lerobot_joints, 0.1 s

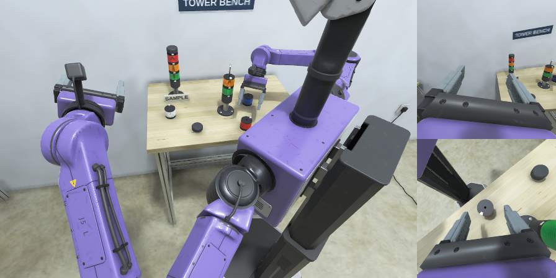R joints 126 86 56 129 100 95 -104, 335 -219 953, -24 55 -80, 92 40 0, 76. L joints 108 113 111 131 -39 -44 156, 424 329 1259, 83 -55 -7, -54 -77 -34, 94. Torso joints 689. Base. Camera -62 479 1541, 46 -52 -72, -72 -69 3
{"right_j1.pos": 126.0, "right_j2.pos": 86.3, "right_j3.pos": 56.3, "right_j4.pos": 128.6, "right_j5.pos": 99.5, "right_j6.pos": 95.4, "right_j7.pos": -104.1, "right_grip.pos": 81, "left_j1.pos": 107.8, "left_j2.pos": 112.9, "left_j3.pos": 110.6, "left_j4.pos": 130.6, "left_j5.pos": -39.2, "left_j6.pos": -43.8, "left_j7.pos": 155.7, "left_grip.pos": 100, "t1.pos": 688.8, "forward.pos": 0.0, "left.pos": 0.0, "turn_left.pos": 0.0}

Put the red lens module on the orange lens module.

{"right_j1.pos": 124.1, "right_j2.pos": 82.0, "right_j3.pos": 54.7, "right_j4.pos": 128.2, "right_j5.pos": 100.7, "right_j6.pos": 94.6, "right_j7.pos": -110.2, "right_grip.pos": 81, "left_j1.pos": 107.8, "left_j2.pos": 112.9, "left_j3.pos": 110.6, "left_j4.pos": 130.6, "left_j5.pos": -39.2, "left_j6.pos": -43.9, "left_j7.pos": 155.7, "left_grip.pos": 100, "t1.pos": 688.8, "forward.pos": 0.0, "left.pos": 0.0, "turn_left.pos": 0.0}
